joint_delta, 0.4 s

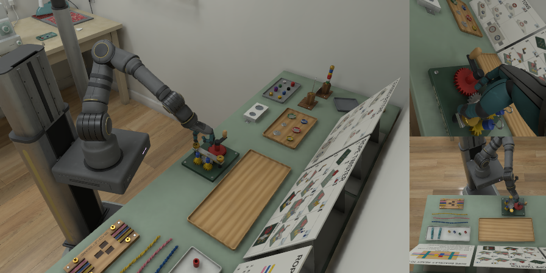R joints -102 47 -98 132 81 39 -49, 435 112 64, 0 0 -100, 100 9 0, 28, tips 20 9 105, 13 63 105, 6 37 62. Torso joints 426. Base. Camera 629 -724 826, -17 74 -65, 97 23 0

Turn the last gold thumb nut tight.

R527476496507509497451488t496512499i500500500m500500500 B500500500
